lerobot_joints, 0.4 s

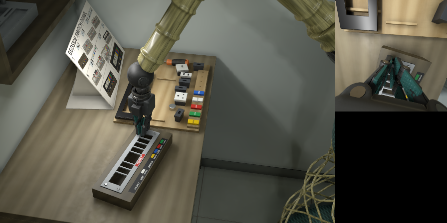R joints 136 17 -6 102 -13 -32 -50, 734 -399 846, 1 1 -100, -71 70 0, 7. Torso joints 584. Base. Camera 1052 649 1868, -28 -70 -65, -93 36 0
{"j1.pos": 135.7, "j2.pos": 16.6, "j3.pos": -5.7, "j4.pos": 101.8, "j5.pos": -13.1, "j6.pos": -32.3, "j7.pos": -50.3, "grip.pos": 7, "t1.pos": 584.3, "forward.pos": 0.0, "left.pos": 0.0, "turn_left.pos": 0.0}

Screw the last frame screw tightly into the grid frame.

{"j1.pos": 133.8, "j2.pos": 7.9, "j3.pos": -13.7, "j4.pos": 101.2, "j5.pos": 9.1, "j6.pos": -32.1, "j7.pos": -17.6, "grip.pos": 0, "t1.pos": 583.8, "forward.pos": 0.0, "left.pos": 0.0, "turn_left.pos": 0.0}
